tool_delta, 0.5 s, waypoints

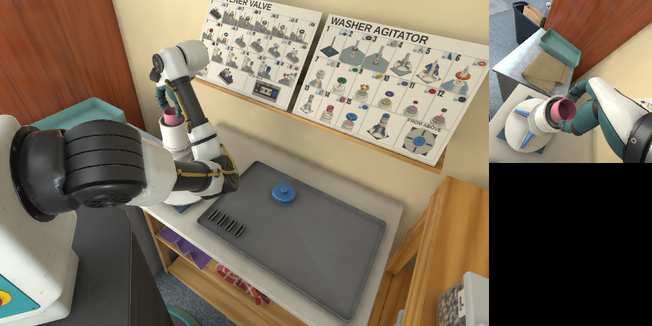R -217 473 744, -1 100 -2, -75 0 66, 47, tips 16 13 125, 24 74 125, 6 74 125, -10 43 56, -22 41 51. Base. Camera 820, 2 68 73, 100 -3 0

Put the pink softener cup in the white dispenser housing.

R502497513500501500485t502522497i499489498m500490497r500499500l500500500 B500500500
